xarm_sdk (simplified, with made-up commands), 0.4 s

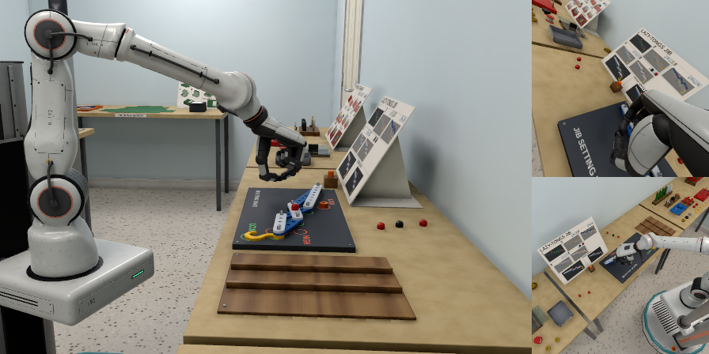R 453 388 51, 3 5 -100, 57 82 6, 3, tips 25 49 154, 26 82 156, 9 64 90, -15 60 80, -31 60 72. Base. Camera 937 -797 372, -40 89 -24, 91 41 1
arm.set_servo_cartesian([453.2, 387.6, 50.7, 176.6, -0.5, 144.9])
arm.set_gripper_position(18)
arm.move_thumb(24.6, 48.9, 154.0)
arm.move_index(25.6, 81.9, 156.5)
arm.move_middle(9.3, 64.1, 89.6)
arm.move_ring(-14.6, 60.0, 79.8)
arm.move_little(-31.2, 59.8, 72.3)
base.move(0.0, 0.0, 0.0)

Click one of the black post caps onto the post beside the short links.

arm.set_servo_cartesian([512.1, 310.7, 49.8, 176.7, 0.1, 139.4])
arm.set_gripper_position(0)
arm.move_thumb(25.2, 55.8, 151.5)
arm.move_index(26.7, 75.3, 153.7)
arm.move_middle(9.3, 64.2, 89.6)
arm.move_ring(-14.9, 60.5, 79.8)
arm.move_little(-30.4, 59.4, 72.5)
base.move(0.1, 0.0, 0.0)
